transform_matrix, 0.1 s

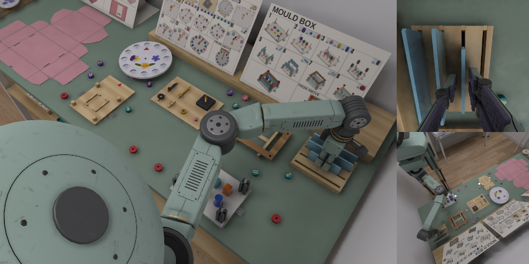R 845 21 59, 0 0 -100, -97 -25 0, 20. Base. Camera 188 -180 987, 35 47 -81, 80 -60 0
matrix: 0.249 -0.968 0.000 0.845 -0.968 -0.249 0.000 0.021 0.000 0.000 -1.000 0.059; gripper: 0.020
base: 0.000 0.000 0.000

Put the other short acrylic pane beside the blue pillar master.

matrix: 0.249 -0.969 0.001 0.845 -0.969 -0.249 0.000 0.020 0.000 -0.001 -1.000 0.060; gripper: 0.000
